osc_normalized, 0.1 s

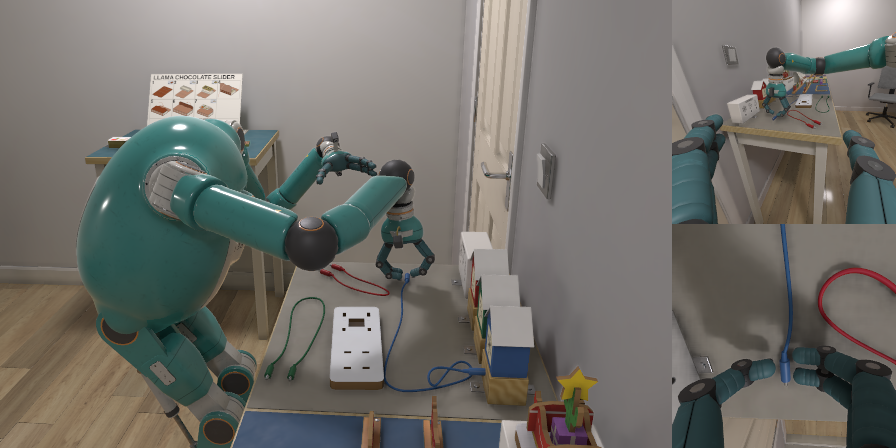R 541 -167 15, 12 -2 -99, -99 12 -12, 16, tips 0 -17 129, 12 16 130, -12 16 130. L 403 185 147, 25 -97 -7, -96 -24 -13, 126, tips 0 75 145, 12 -74 147, -12 -74 147. Base. Camera 430 -1385 623, -3 93 -37, 100 3 -2

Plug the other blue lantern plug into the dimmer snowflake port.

[0.003, 0.002, -0.035, 0.000, 0.000, 0.000, 0.75, 0.000, 0.000, 0.000, 0.000, 0.000, 0.000, 0.000, 0.000, 0.000, 0.000, 0.000, 0.000, 0.000, 0.000, 0.000, -1.00, 0.000, 0.000, 0.000, 0.000, 0.000, 0.000, 0.000, 0.000, 0.000, 0.000, 0.000, 0.000]
